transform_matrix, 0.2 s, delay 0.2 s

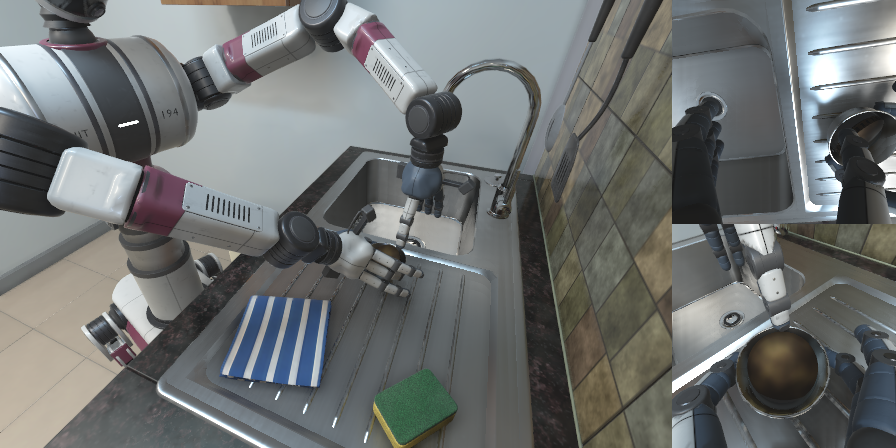R 630 227 942, 31 79 -53, 93 -37 0, 75, tips 0 -50 145, 23 78 145, 0 43 147, -23 78 145. L 637 330 974, 1 2 -100, 7 -100 -2, 125, tips 0 69 148, 23 -74 147, 0 -74 147, -23 -74 147. Camera 857 -210 1375, -51 63 -58, 77 63 0
right matrix: 0.194 0.929 0.314 0.630 0.495 -0.370 0.787 0.227 0.847 0.003 -0.531 0.942; gripper: 0.075; thumb: 0.000 -0.050 0.145; index: 0.023 0.078 0.145; middle: 0.000 0.043 0.147; ring: -0.023 0.078 0.145
left matrix: 0.998 0.067 0.007 0.637 0.067 -0.998 0.018 0.330 0.008 -0.017 -1.000 0.974; gripper: 0.125; thumb: 0.000 0.069 0.148; index: 0.023 -0.074 0.147; middle: 0.000 -0.074 0.147; ring: -0.023 -0.074 0.147

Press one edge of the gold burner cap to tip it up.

right matrix: 0.196 0.928 0.316 0.631 0.490 -0.372 0.788 0.229 0.850 0.000 -0.528 0.943; gripper: 0.061; thumb: 0.000 -0.021 0.141; middle: 0.000 0.001 0.134
left matrix: 0.998 0.055 0.008 0.629 0.056 -0.995 -0.088 0.315 0.004 0.088 -0.996 0.979; gripper: 0.126; thumb: 0.000 0.084 0.140
